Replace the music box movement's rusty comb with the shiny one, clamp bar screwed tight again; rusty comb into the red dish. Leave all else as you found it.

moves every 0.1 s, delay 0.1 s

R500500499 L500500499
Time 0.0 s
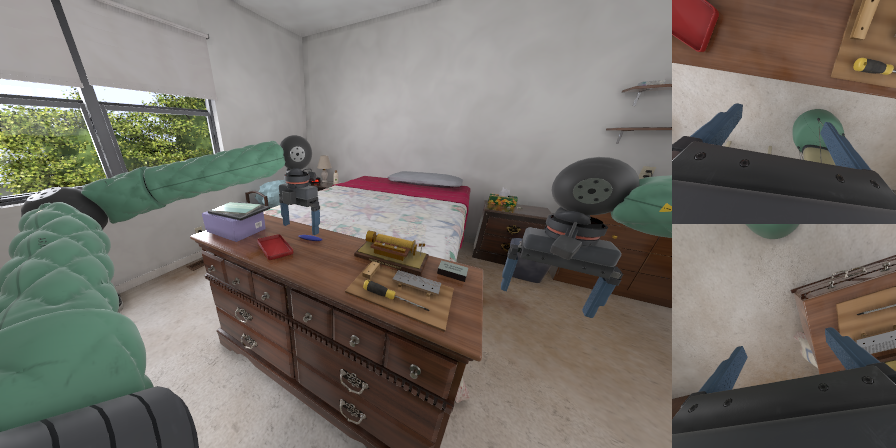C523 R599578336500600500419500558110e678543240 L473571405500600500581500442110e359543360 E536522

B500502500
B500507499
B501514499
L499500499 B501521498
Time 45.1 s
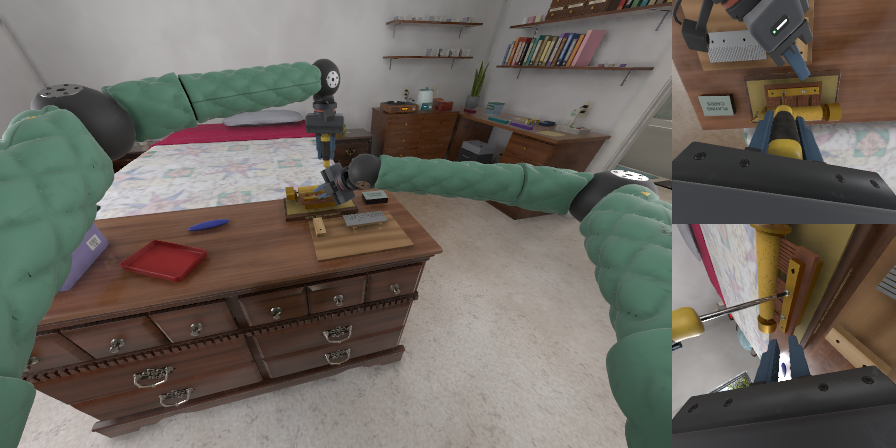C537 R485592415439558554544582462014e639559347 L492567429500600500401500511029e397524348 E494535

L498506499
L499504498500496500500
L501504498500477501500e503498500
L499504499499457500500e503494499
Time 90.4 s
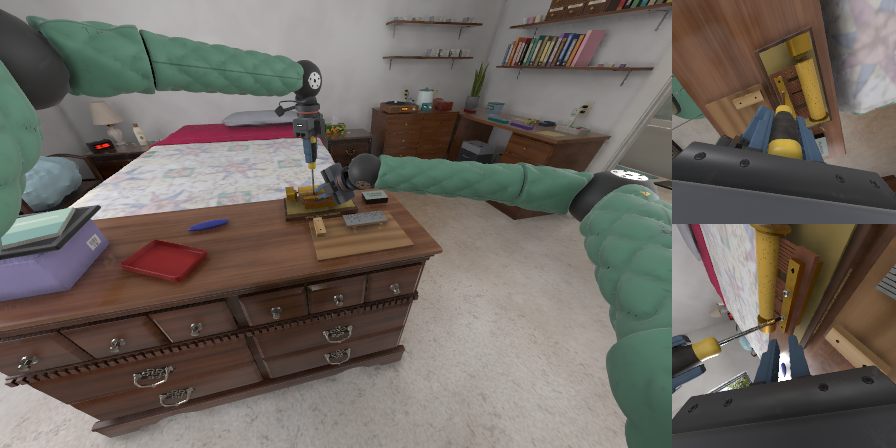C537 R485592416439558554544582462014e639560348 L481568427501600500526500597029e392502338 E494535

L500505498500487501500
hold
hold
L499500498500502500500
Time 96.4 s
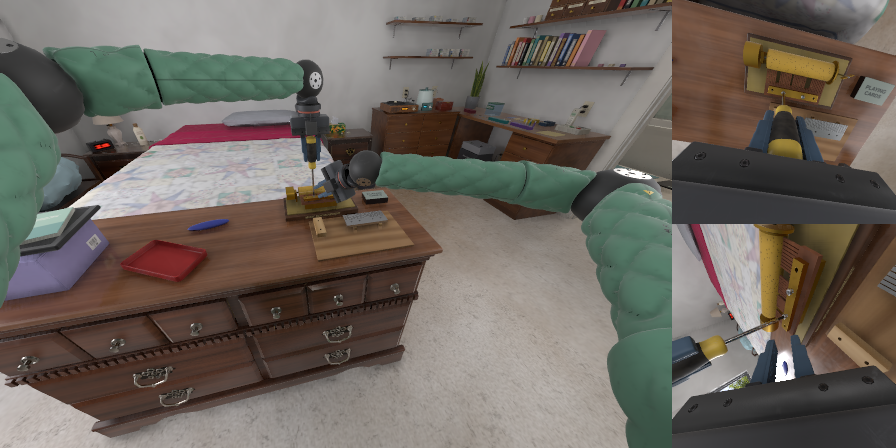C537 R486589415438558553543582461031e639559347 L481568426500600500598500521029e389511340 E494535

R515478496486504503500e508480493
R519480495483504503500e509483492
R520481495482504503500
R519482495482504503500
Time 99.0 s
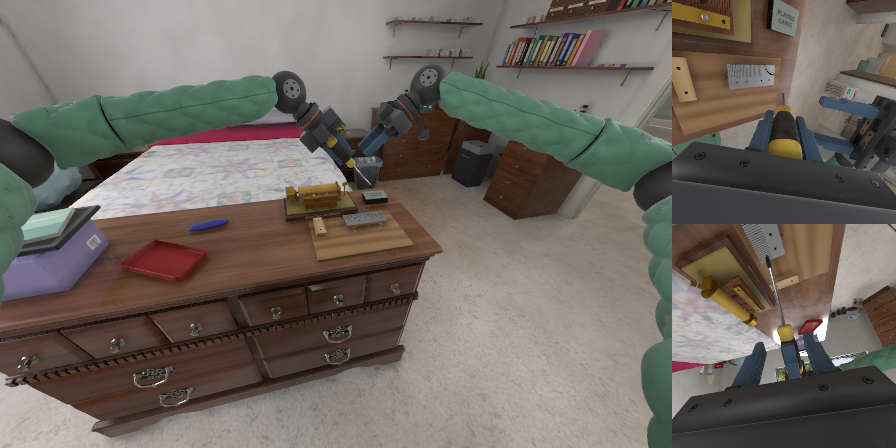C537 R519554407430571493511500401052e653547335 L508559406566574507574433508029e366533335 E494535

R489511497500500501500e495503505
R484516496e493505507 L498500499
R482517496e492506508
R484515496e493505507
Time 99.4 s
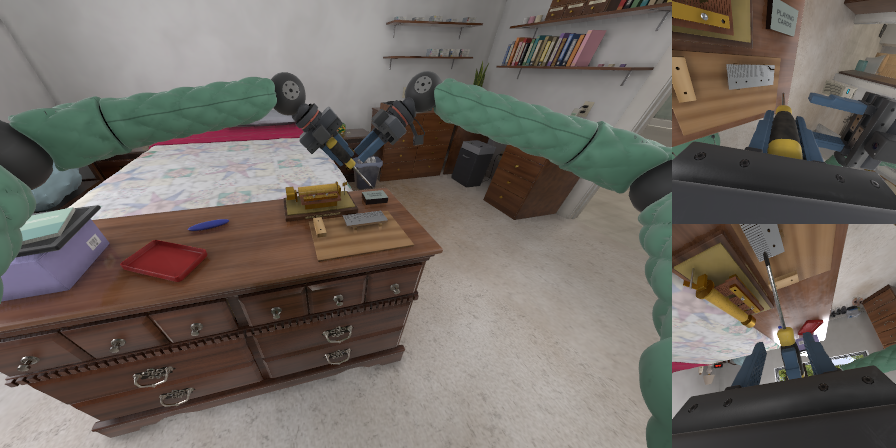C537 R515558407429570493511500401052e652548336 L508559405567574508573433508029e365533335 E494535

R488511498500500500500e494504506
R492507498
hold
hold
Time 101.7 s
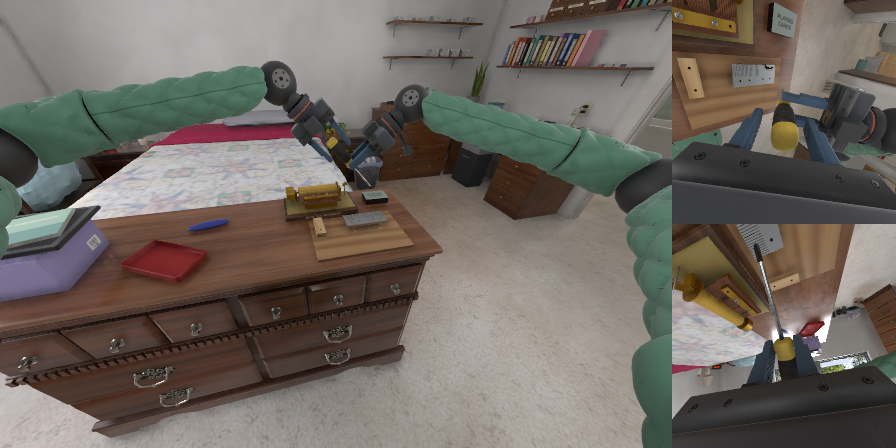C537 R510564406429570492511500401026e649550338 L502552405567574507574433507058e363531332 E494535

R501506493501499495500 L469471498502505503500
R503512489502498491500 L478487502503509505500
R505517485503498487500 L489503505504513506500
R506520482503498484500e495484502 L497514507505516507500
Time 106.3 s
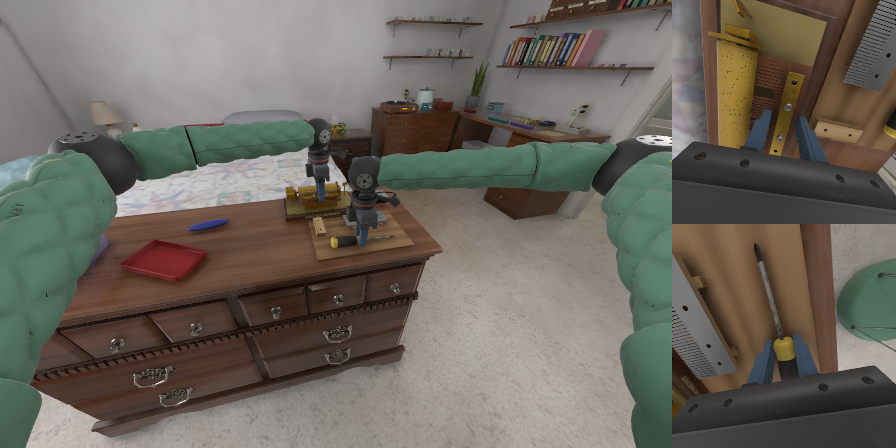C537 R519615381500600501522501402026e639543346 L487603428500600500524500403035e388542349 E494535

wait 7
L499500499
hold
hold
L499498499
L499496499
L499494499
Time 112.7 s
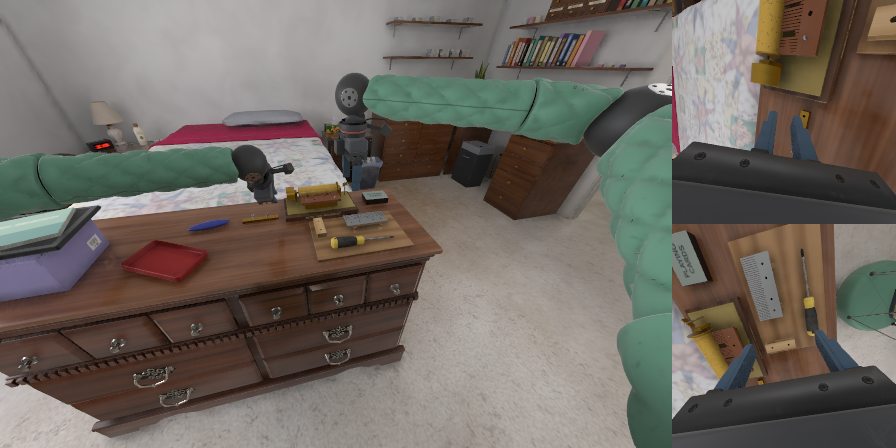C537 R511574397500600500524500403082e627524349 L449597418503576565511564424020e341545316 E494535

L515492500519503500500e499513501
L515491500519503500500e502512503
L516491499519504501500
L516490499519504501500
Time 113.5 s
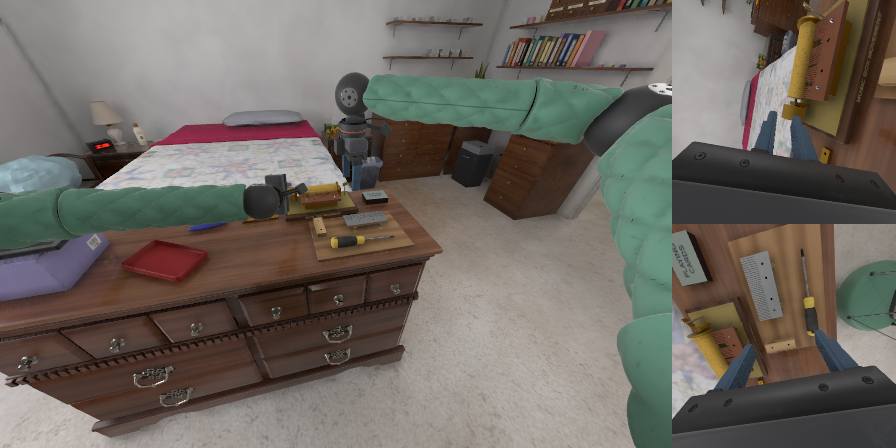C537 R511574397500600500524500403082e627524349 L462588418511529595504595470020e341557317 E494535

L515493498518507500500
L513497498515511500500
L510502499510515500500
L505505500506518500500
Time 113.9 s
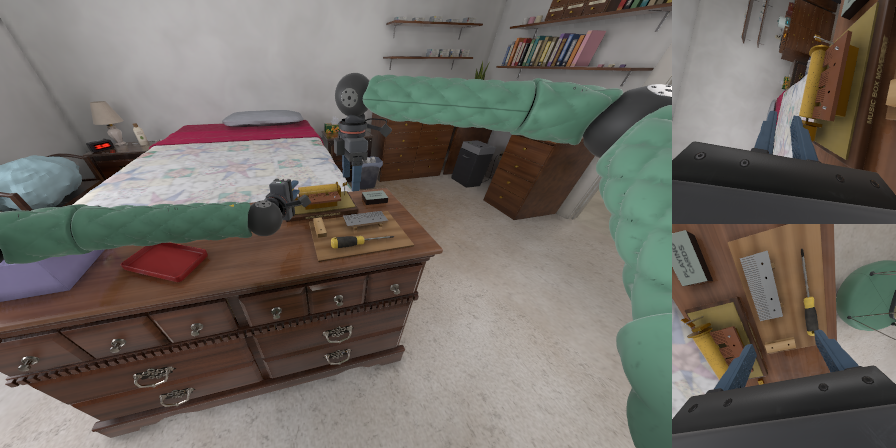C537 R511574397500600500524500403082e627525349 L469587417527505596502600494020e340566316 E494535

L502508500503519499500e485509482
L501519500501517500500
L500532500500513500500
L501537500500508500500
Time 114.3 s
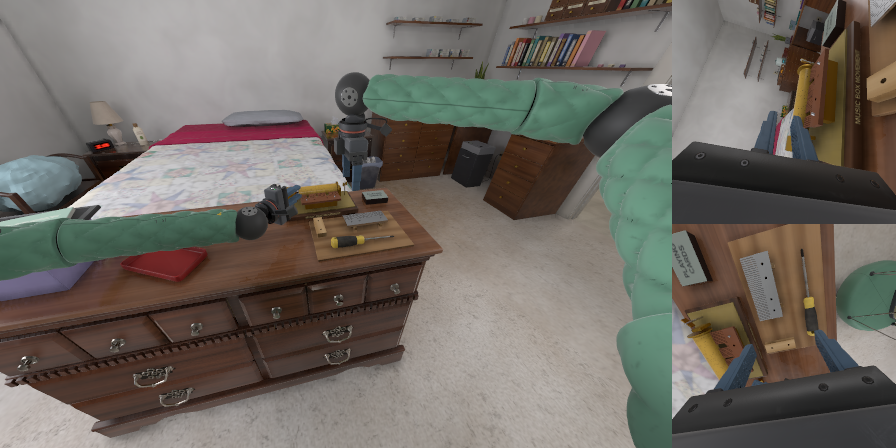C537 R511573397500600500524500403082e627524350 L470592418547503588501600496020e335569310 E494535

L500534499
L500521499500501500500e503515500
L500508499
hold
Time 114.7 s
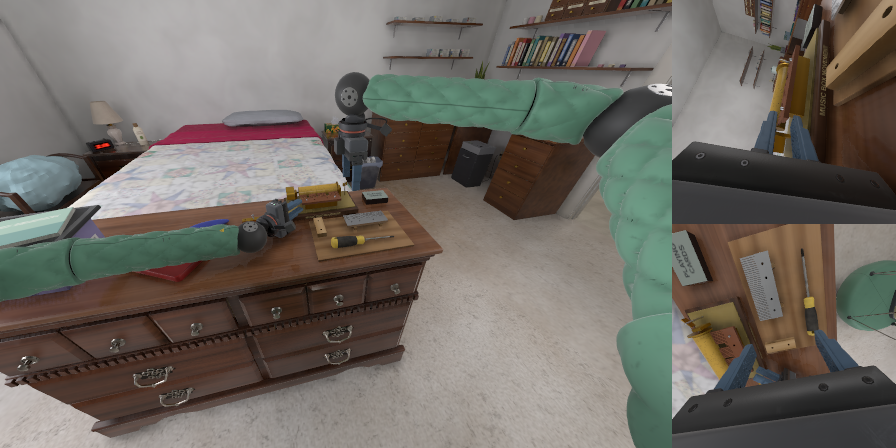C537 R511574397500600500524500403082e627525349 L470604418552503585501600496020e335579308 E494535

hold
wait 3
L501499500
hold
L501500499
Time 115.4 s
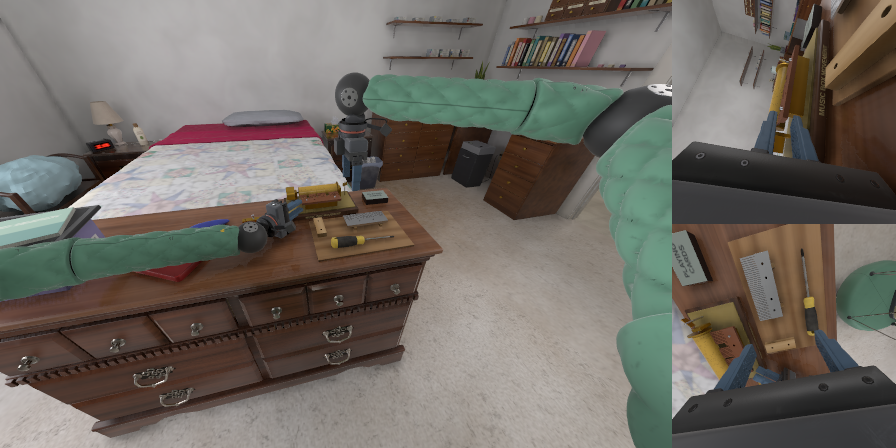C537 R511574397500600500524500403082e627524350 L470604418552503585501600496020e335579308 E494535

hold
hold
L503500505
L506501510
L506501510
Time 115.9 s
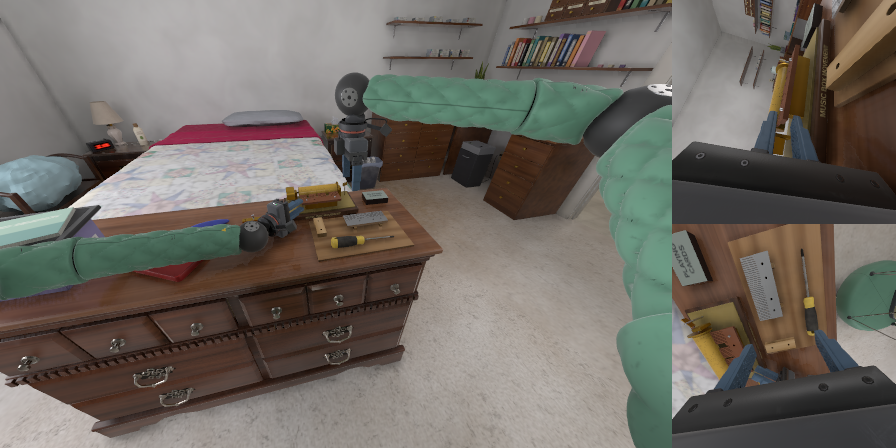C537 R511574397500600500524500403082e627525350 L471604419552503585501600496020e335579309 E494535

L504500508
hold
L501500500
L501500499500500500480
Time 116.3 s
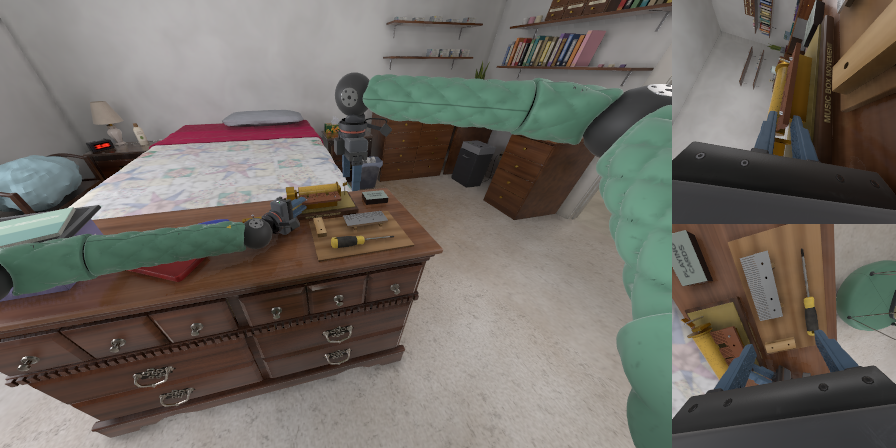C537 R511574397500600500524500403082e627524349 L472604422552503585501600496020e338580311 E494535

hold
hold
hold
hold
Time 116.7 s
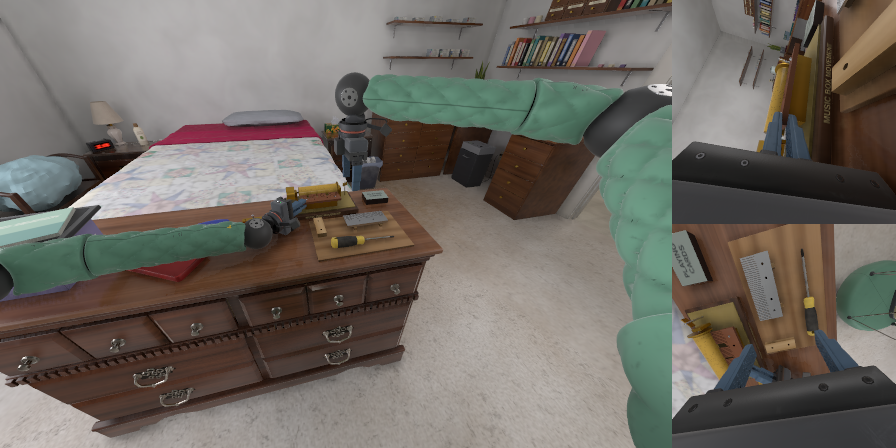C537 R511574397500600500524500403082e627524349 L472604422552503585501600496008e338580312 E494535

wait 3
L500497499
L500494499
L500491499
L501491499
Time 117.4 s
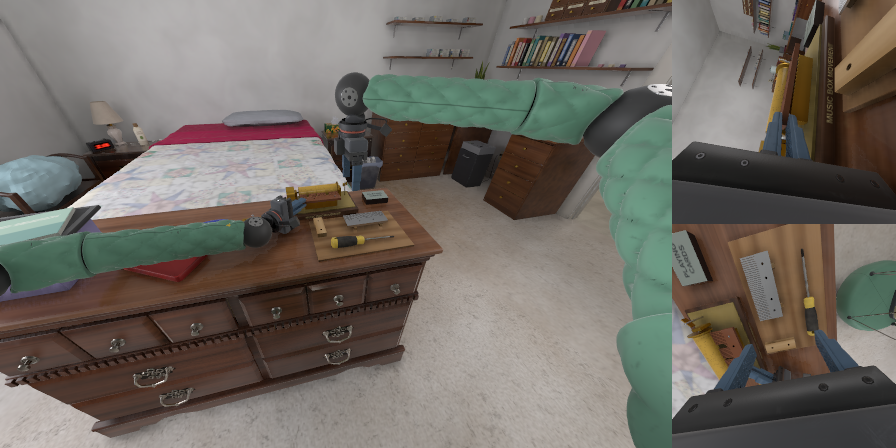C537 R511574397500600500524500403082e627524349 L472603422552504585500600495008e338578312 E494535

L501491499
L500491499
L500494499
hold
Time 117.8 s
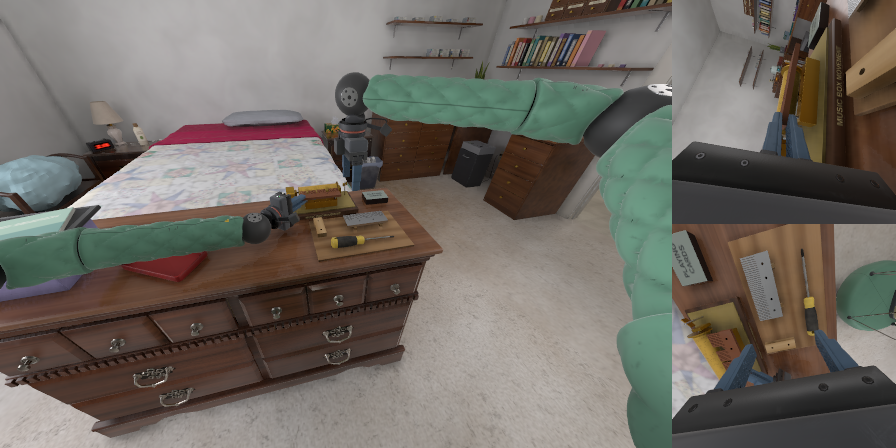C537 R511574397500600500524500403082e627524349 L472600422552504585501600495008e337576312 E494535

hold
hold
L500489499501500499500e501493502
L501479497e500486502
L507473488
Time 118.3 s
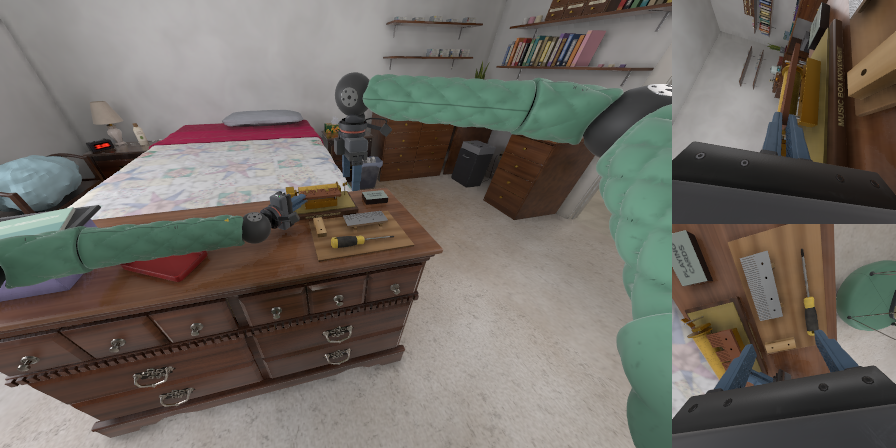C537 R511574397500600500524500403082e627524349 L472599422552504585501600495008e337574312 E494535

L513475476502500499500
L518480466
L521488460502500499500e502496503
L523494458502500500500e504500505
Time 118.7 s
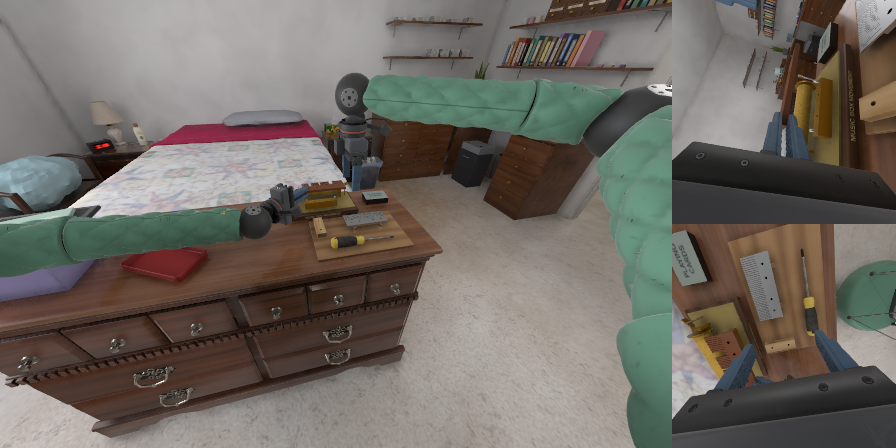C537 R511574397500600500524500403082e627525349 L477589413552502586501600497008e337569312 E494535

L524496458502500500500e506504507
L522497460502501499500e507506507
L520497463502501499500
L516497470
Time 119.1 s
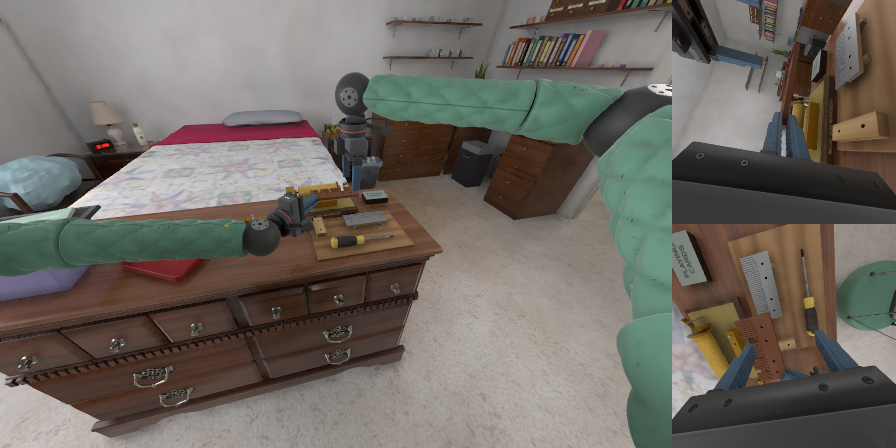C537 R511574397500600500524500403082e627524349 L486586396551501586500600498008e339568315 E494535

L511498480502500500500
L506498490
hold
hold
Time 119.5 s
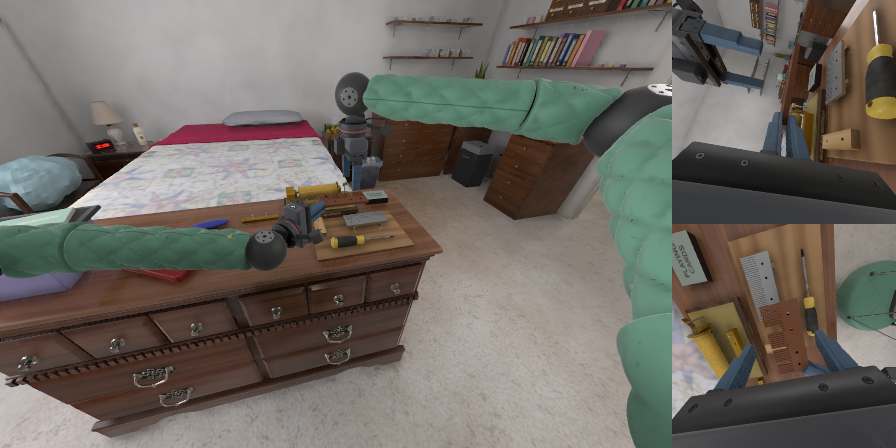C537 R511574397500600500524500403082e627524350 L491586386552500586500600500008e341569317 E494535

hold
R501509498
R502518498
R502523499
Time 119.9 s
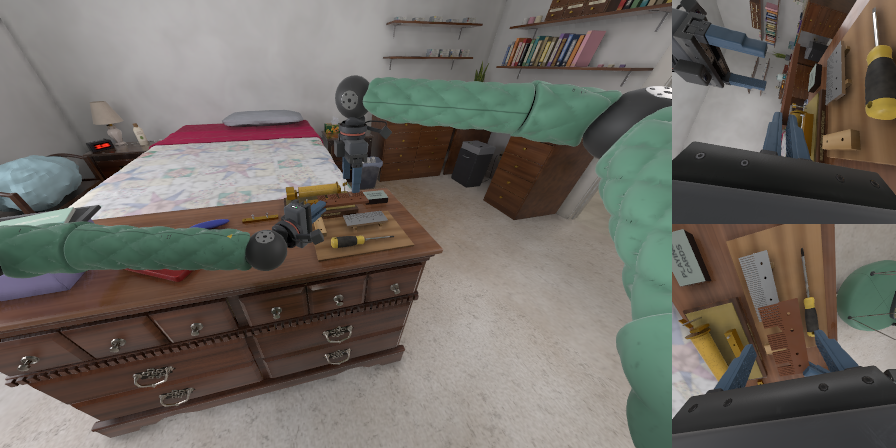C537 R511576397500600500524500403082e627525350 L491586386552500586500600500008e341569317 E494535

R501522498
R500519498e501508502
R500513499e500503501
R500508499e500503501
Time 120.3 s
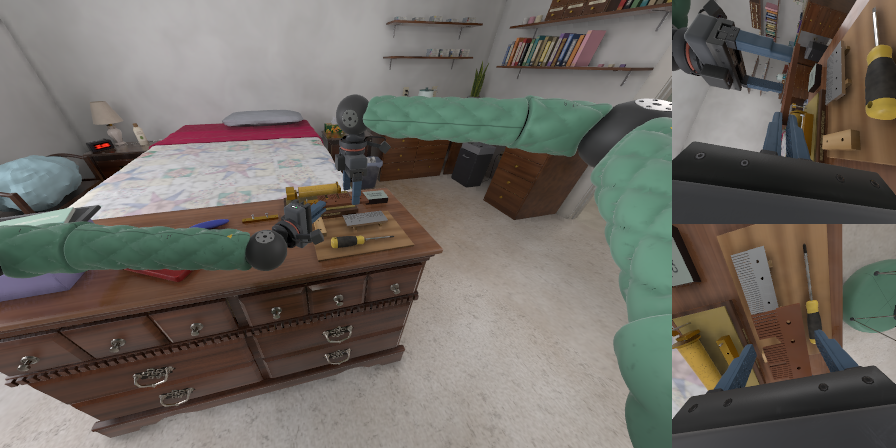C537 R511585397500600500524500403082e628530350 L491586386552500586500600500008e341569317 E494535

hold
hold
R500499499500500500470
hold
R500500499
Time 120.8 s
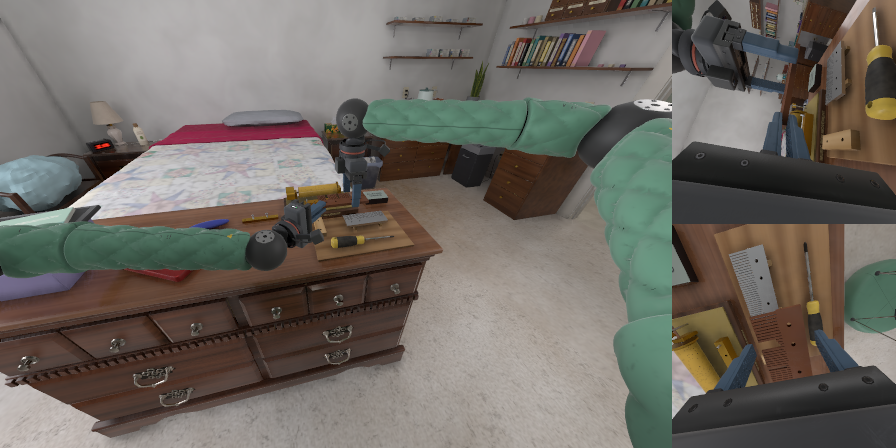C537 R511586397500600500524500403082e628530350 L491586386552500586500600500008e341569317 E494535

hold
hold
hold
L500500499500500500514
hold
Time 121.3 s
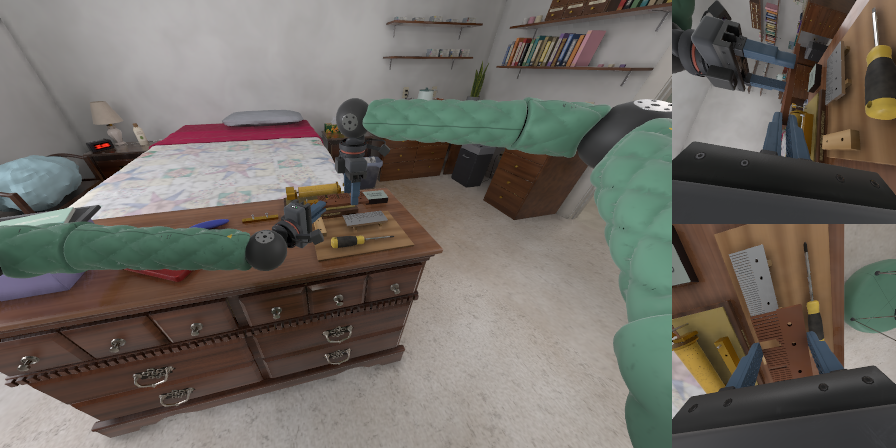C537 R511586397500600500524500403062e628530350 L491586386552500586500600500008e341569317 E494535

hold
hold
L497500494
L492500486
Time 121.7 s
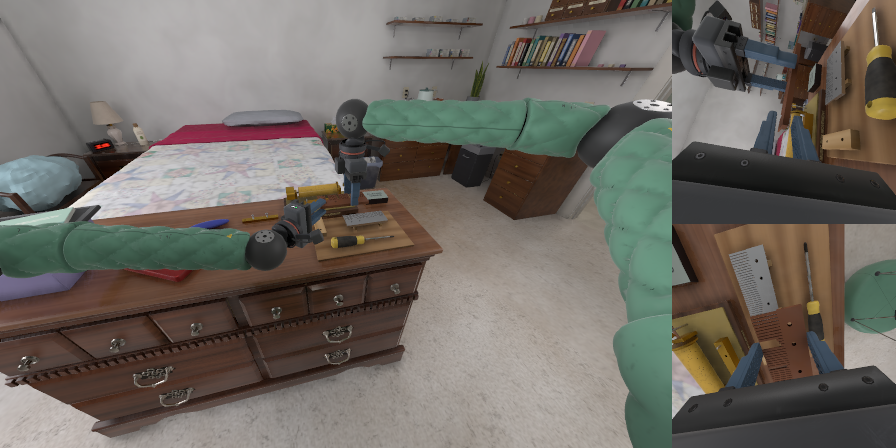C537 R511586397500600500524500403062e628530350 L491586385552500586500600500022e340569316 E494535

R495498502 L489500480
R485496508 L488500479e489500486
R474494514500501501500 L492500485e491499490
R465492519500503501500 L496500493e496501495
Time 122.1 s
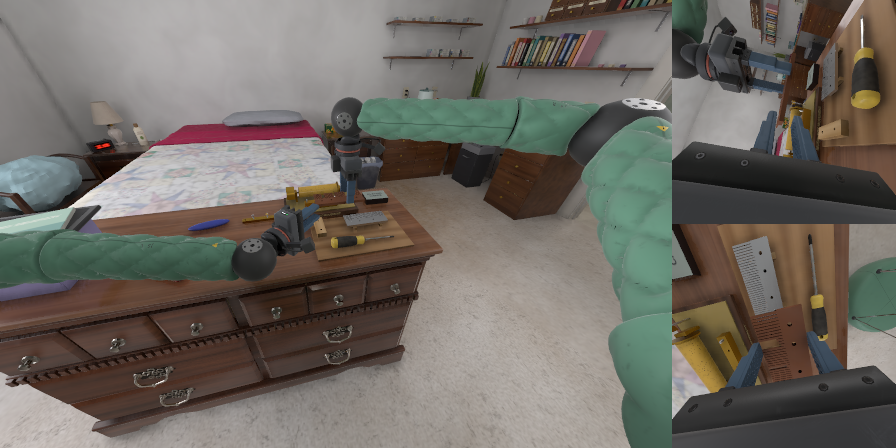C537 R507586400500600500524500403062e625530352 L487586378552500586500600500022e336570312 E494535

R457491521501503500500 Le500502499
R453492518501503500500
R450493512501504500500
R449495505500504500500e451497515
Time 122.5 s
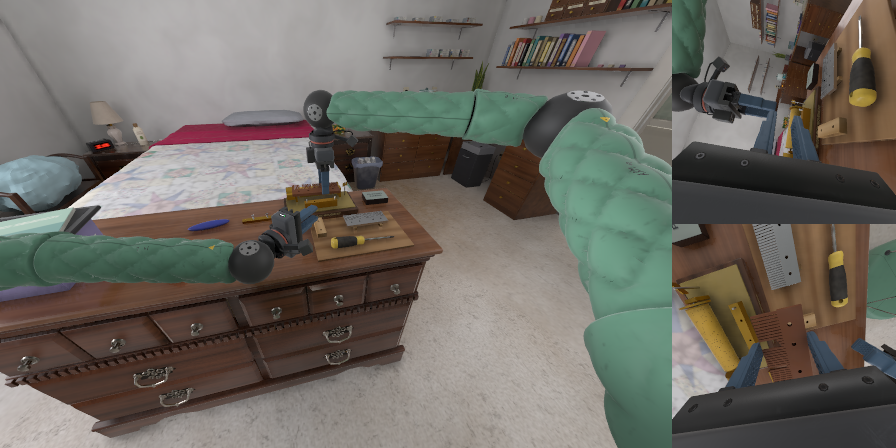C537 R488583408500600500519500402062e608527360 L486586378552500586500600500022e335570310 E494535

R448496498500505501500e451497513 L501500499
R448498492501505501500e454497510
R448500488501505501500e453498509
R449499486500506500500e453499507
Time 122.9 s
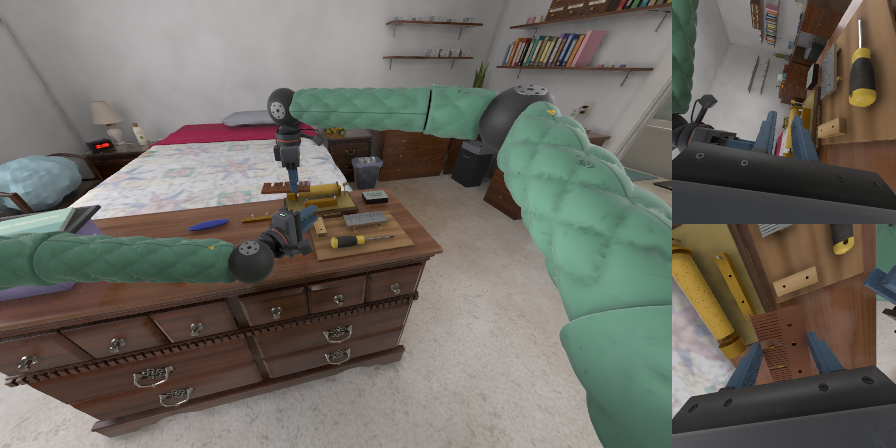C537 R466582407500600500512500401062e587525365 L486586378552500586500600500022e335570310 E494535

R449499485500506500500e452501506
R449500486500506501500e452500504
R451500487500505501500e454500502
R450500486500505501500e451502501
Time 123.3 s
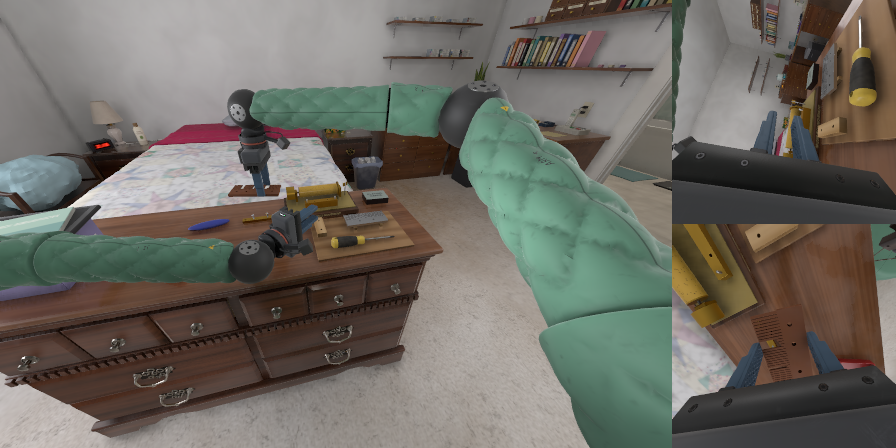C537 R443582401501600500502500400062e567524367 L486586378552500586500600500022e336570310 E494535

R451501485500505501500e453502499
R450503483500506501500e452503497
R453505480501506500500e453505496
R455509476501506500500e456507495
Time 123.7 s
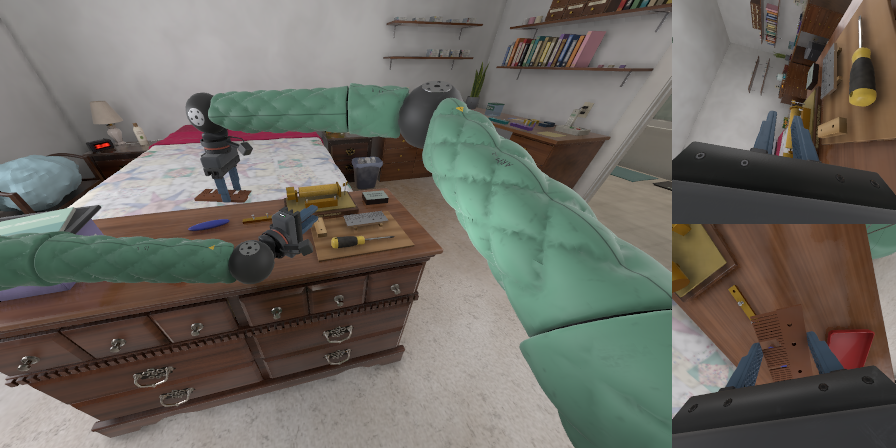C537 R421584395501600500494500400062e547524367 L486586378552500586500600500022e336570310 E494535

R459512472500505501500e461506494
R462515468500505501500e464507494
R466517465500505501500e468508494
R470520464500505501500e471511495
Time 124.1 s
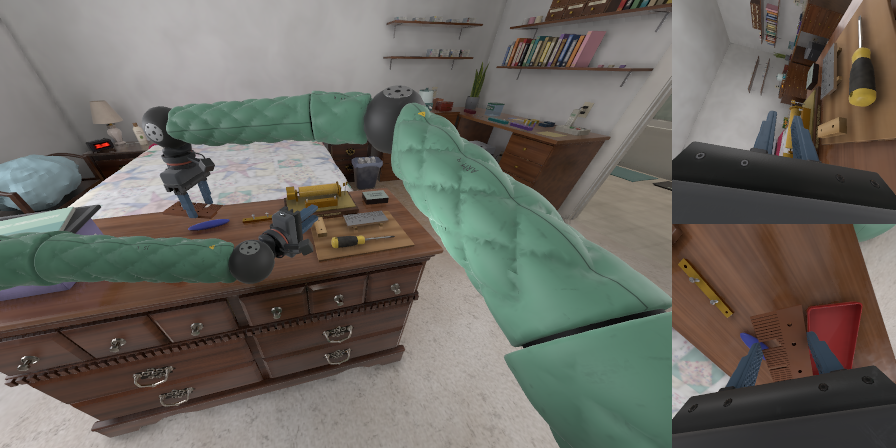C537 R404590382501600500486501401062e529526364 L487586378552500586500600500022e336570310 E494535

R472523462500505501500e472510494
R475521464500505500500
R479517468500504500500
R484513476500503501500
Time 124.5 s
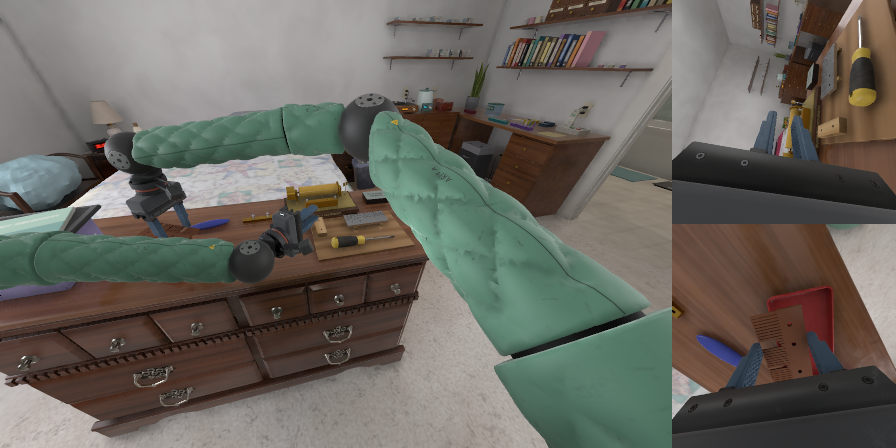C537 R392599367501600500478501402062e517529361 L487586378552500586500600500022e336569311 E494535

R491507486500502501500
R497502494
hold
hold
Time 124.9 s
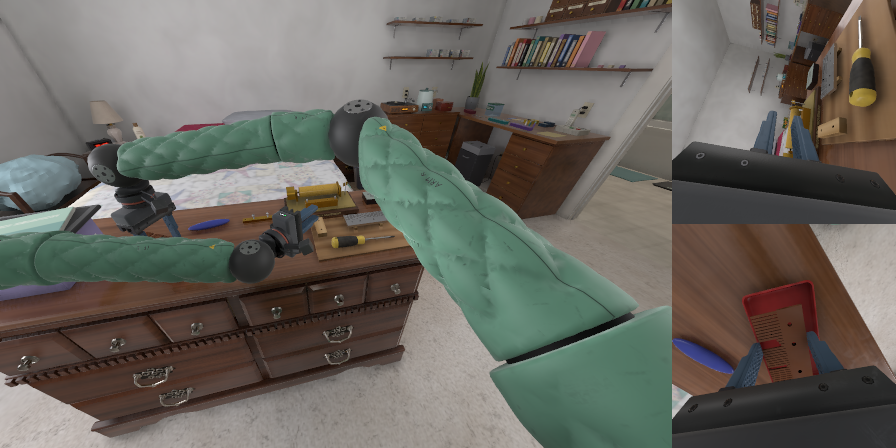C537 R388602362501600500476500403062e512531360 L487586378552500586500600500022e336569311 E494535

hold
hold
R502498499
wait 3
R500509498500500501500
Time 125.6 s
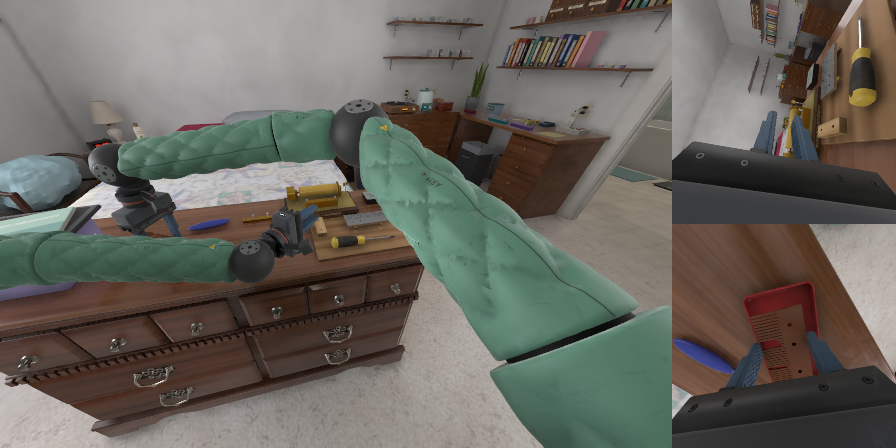C537 R388602362501600500476500403062e513531360 L487586378552500586500600500022e336569311 E494535

R499519497
R499522497e496512501
R500519498e496511501
R501514499e498509501
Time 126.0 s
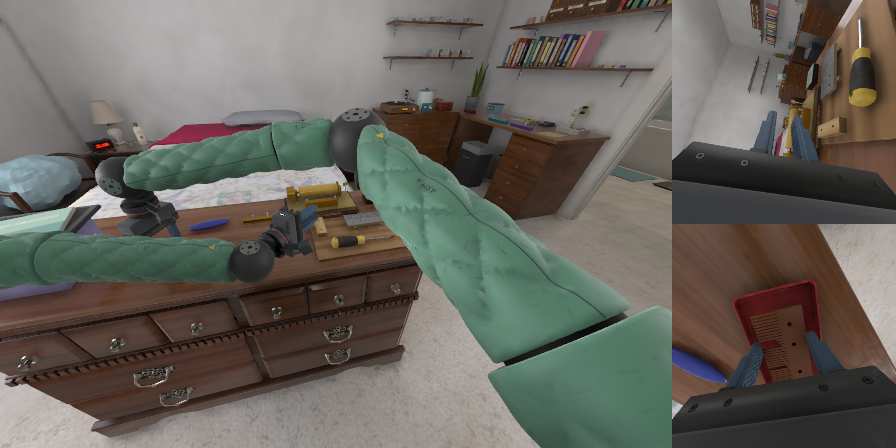C537 R388610361500600500476500403062e512535360 L487586378552500586500600500022e336570311 E494535

R501512499500500501500e498509501
R501511499e498508501
R501510499
R501505499
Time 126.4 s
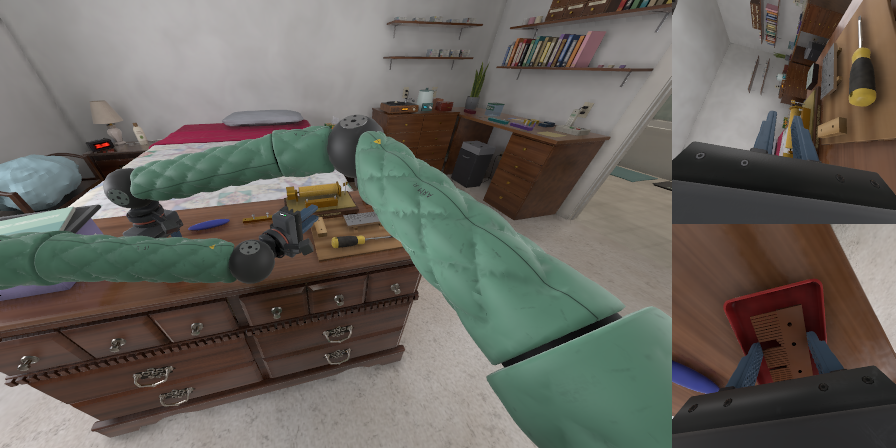C537 R388616361500600500476500403062e512537361 L487586378552500586500600500022e336570311 E494535

R501501499
hold
hold
R501501499500500500510
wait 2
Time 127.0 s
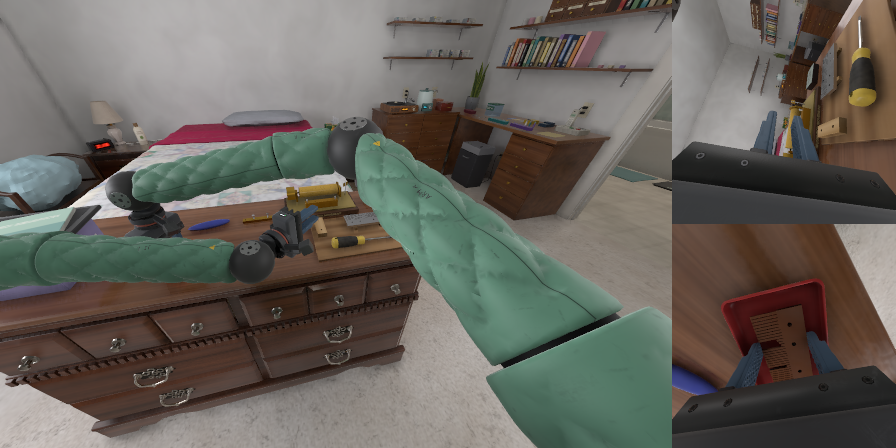C537 R388617361500600500476500403062e511538361 L487586378552500586500600500022e336570311 E494535

hold
R501493499
R501482499
R503470502
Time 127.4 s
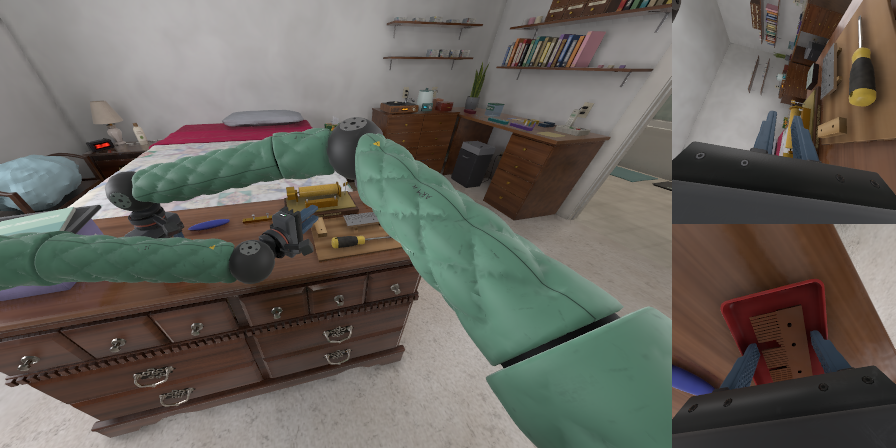C537 R388616361500600500476500403072e511538361 L487586378552500586500600500022e336570311 E494535

R505459505500499500500e506481498
R512459514500498500510e512480500
R522466526500496500500e519486504
R528477535500494500500
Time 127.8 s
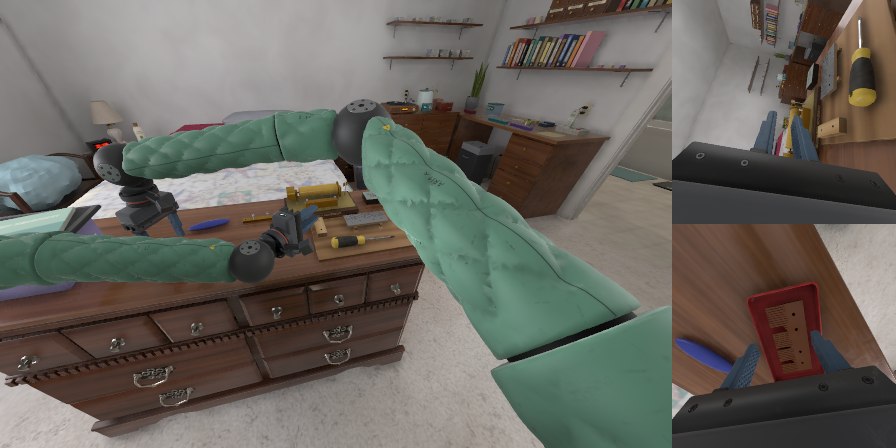C537 R390601364500600500477500403072e515530361 L487586378552500586500600500022e336570311 E494535

R531483538500494500500
R535487538500494500500
R539490536500494500500e532498508
R541491532500494500500
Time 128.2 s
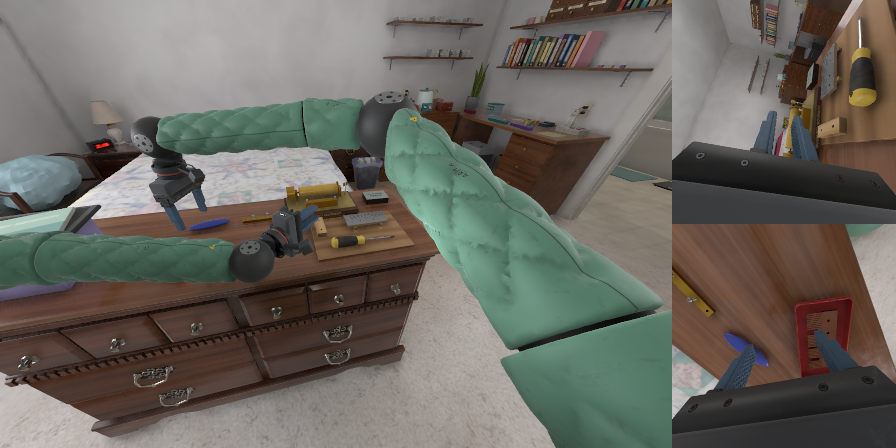C537 R405592382500600500487500401082e531528365 L487586378552500586500600500022e336569311 E494535

R545491528500494500500
R548494523500494500500e541501507
R550496519500495499500e542500505
R552496515500496499500e545499503
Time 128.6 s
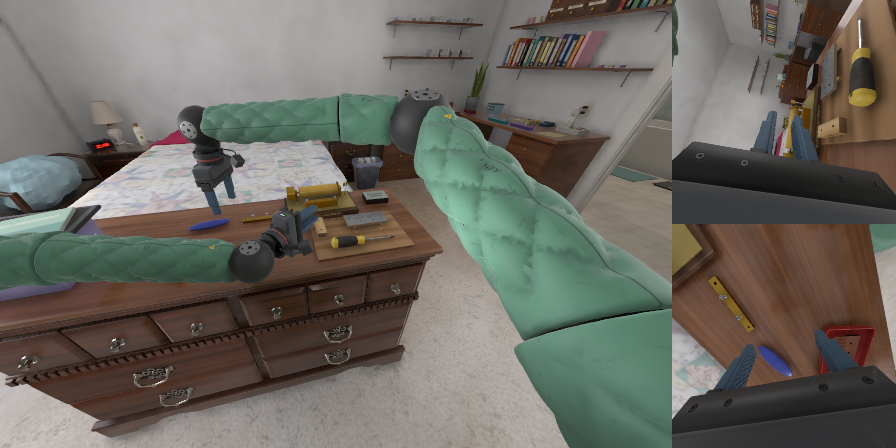C537 R421589393499600500495500400082e545527367 L487586378552500586500600500022e336570310 E494535

R553498512500496500500e547501502
R554498511500495500500e548501500
R552498510500495500500e546503499
R552498510500496500500e545503497
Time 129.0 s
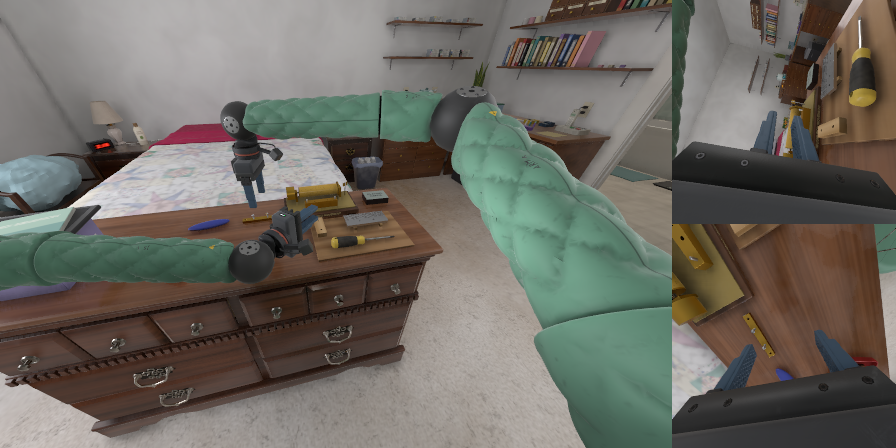C537 R444588399500600500502500400082e566526368 L486586378552500586500600500022e336570310 E494535

R553498510500496500500e545502495
R552499510500495499500
R553497510500495499500
R553498510500496500500e543505491
